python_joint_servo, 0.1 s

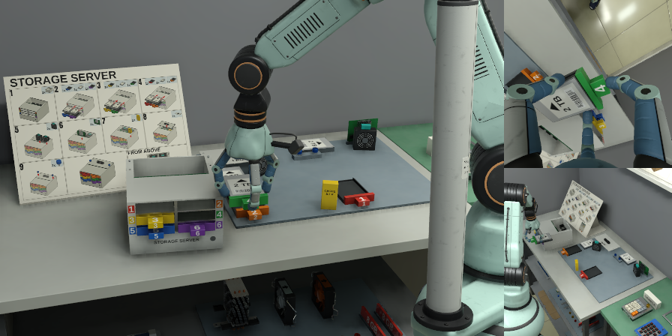R joints -41 16 111 -8 47 -52, 333 282 159, 2 -1 -100, -13 99 -1, 71, tips 0 -47 147, 33 19 146, -40 22 147. Torso joints 284. Base. Camera -618 955 763, 74 -53 -43, -57 -82 2
arm.servo_j([-0.710, 0.273, 1.940, -0.143, 0.826, -0.904])
arm.gripper.move(0.071)
arm.move_thumb(0.000, -0.047, 0.147)
arm.move_index(0.033, 0.019, 0.146)
arm.move_middle(-0.040, 0.022, 0.147)
torso.move(0.284)
base.move(0.000, 0.000, 0.000)

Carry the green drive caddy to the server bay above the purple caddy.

arm.servo_j([-0.821, 0.346, 1.865, -0.156, 0.843, -0.768])
arm.gripper.move(0.056)
arm.move_thumb(0.000, -0.029, 0.143)
arm.move_index(0.023, 0.010, 0.143)
arm.move_middle(-0.024, 0.005, 0.142)
